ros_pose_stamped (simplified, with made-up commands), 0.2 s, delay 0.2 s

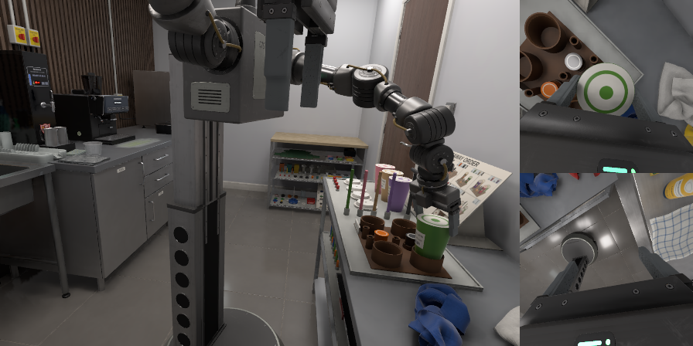R 372 -512 461, 0 0 -100, 0 -100 0, 110. L 639 31 144, 26 26 -93, 71 -71 0, 90. Base. Camera 462 -822 463, -37 89 -27, 92 39 5
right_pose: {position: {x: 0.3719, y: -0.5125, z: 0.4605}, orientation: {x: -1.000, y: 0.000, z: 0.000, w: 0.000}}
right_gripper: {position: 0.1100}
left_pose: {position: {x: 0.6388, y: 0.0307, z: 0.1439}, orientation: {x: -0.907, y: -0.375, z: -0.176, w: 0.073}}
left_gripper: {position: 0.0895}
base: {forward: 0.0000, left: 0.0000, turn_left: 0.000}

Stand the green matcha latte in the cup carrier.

right_pose: {position: {x: 0.3715, y: -0.5126, z: 0.4605}, orientation: {x: -1.000, y: 0.000, z: 0.000, w: 0.000}}
left_pose: {position: {x: 0.6376, y: 0.0304, z: 0.1428}, orientation: {x: -0.907, y: -0.375, z: -0.176, w: 0.074}}
left_gripper: {position: 0.1035}
